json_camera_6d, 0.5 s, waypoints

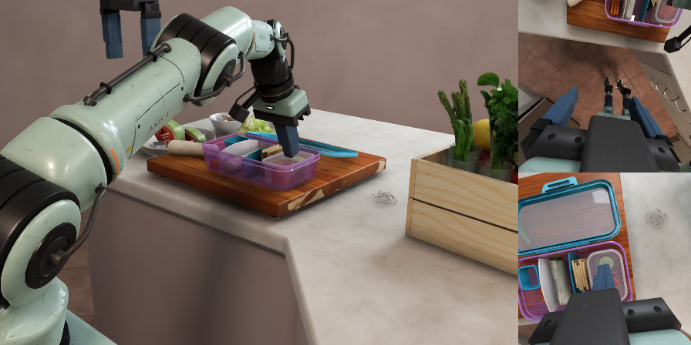R 61 -46 1153, 24 78 58, 76 22 -61, 0. L -211 -197 1019, 0 94 33, 73 23 -65, 94. Camera 443, 0 -94 -33
{"right": {"position": [0.061, -0.046, 1.153], "rotation": [0.609, -0.585, 0.536, 0.756, 0.224, -0.615], "gripper": 0.000}, "left": {"position": [-0.211, -0.197, 1.019], "rotation": [0.685, -0.245, 0.686, 0.729, 0.225, -0.647], "gripper": 0.094}}

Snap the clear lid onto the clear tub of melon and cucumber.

{"right": {"position": [0.060, -0.049, 1.150], "rotation": [0.609, -0.583, 0.538, 0.756, 0.221, -0.616], "gripper": 0.000}, "left": {"position": [-0.210, -0.196, 1.023], "rotation": [0.695, -0.246, 0.676, 0.719, 0.229, -0.656], "gripper": 0.054}}
